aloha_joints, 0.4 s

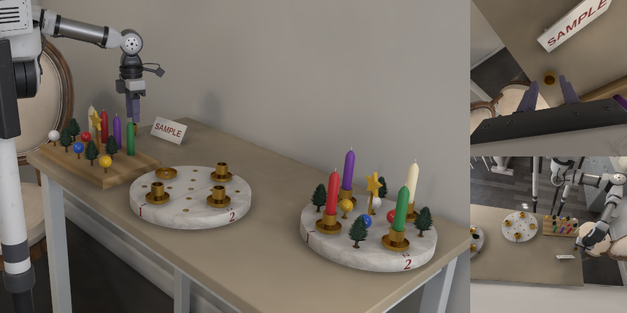R joints -68 103 101 107 80 76 -11, 710 131 62, 1 -1 -100, -43 -90 0, 42. Torso joints 610. Base. Camera -397 -1040 575, 76 54 -37, 59 -80 5
[-1.188, 1.797, 1.754, 1.865, 1.404, 1.318, -0.188, 0.38, 0.610, 0.000, 0.000, 0.000]

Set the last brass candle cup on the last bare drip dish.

[-1.184, 1.787, 1.769, 1.865, 1.416, 1.310, -0.189, 0.38, 0.610, 0.000, 0.000, 0.000]
